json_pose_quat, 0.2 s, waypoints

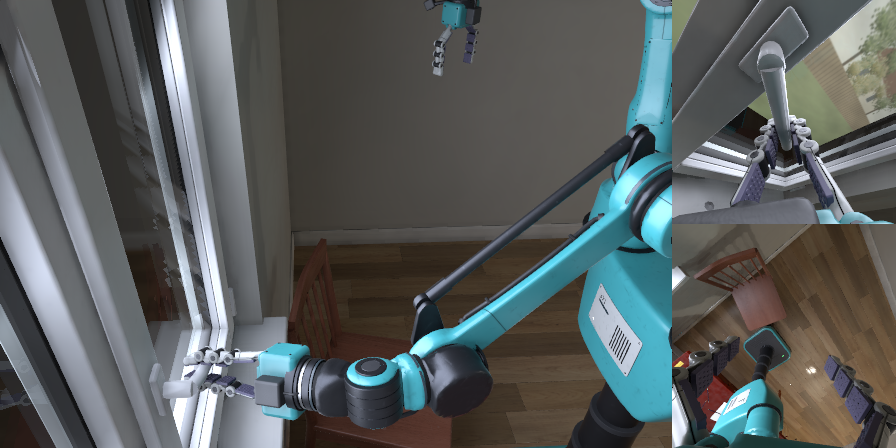R 375 -533 1439, 0 0 -100, -74 -67 0, 116. L 899 265 1299, 91 -36 -22, 1 -49 87, 16. Camera 732 756 1889, -4 -81 -58, -100 5 0
{"right": {"position": [0.375, -0.533, 1.439], "rotation": [0.002, 0.914, -0.406, -0.001], "gripper": 0.116}, "left": {"position": [0.899, 0.265, 1.299], "rotation": [0.423, 0.730, 0.276, 0.461], "gripper": 0.016}}

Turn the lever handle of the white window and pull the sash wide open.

{"right": {"position": [0.373, -0.535, 1.439], "rotation": [0.001, 0.914, -0.405, 0.000]}, "left": {"position": [0.899, 0.253, 1.324], "rotation": [0.506, 0.673, 0.323, 0.432], "gripper": 0.000}}
